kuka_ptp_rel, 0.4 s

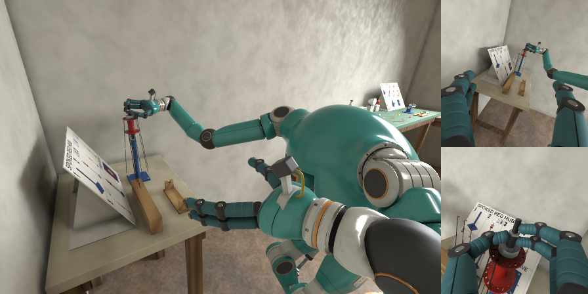R joints 92 36 62 62 56 -98 9, 720 -402 323, 72 70 0, 65 -68 34, 10, tips 0 -16 129, 12 14 129, -12 9 130. L joints 35 57 40 128 -68 64 -96, 450 239 329, 51 -85 -11, -82 -52 21, 126, tips 0 75 145, 12 -74 147, -12 -74 147. Torso joints 326. Base. Camera 534 548 525, -20 -91 -37, -98 21 2

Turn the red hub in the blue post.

R: PTP_REL {A1 -2.54, A2 -5.59, A3 -0.44, A4 12.48, A5 -4.10, A6 4.62, A7 5.50}
R: GRIP(0.0)
L: PTP_REL {A1 -0.03, A2 -0.03, A3 0.07, A4 0.00, A5 0.04, A6 0.04, A7 -0.03}
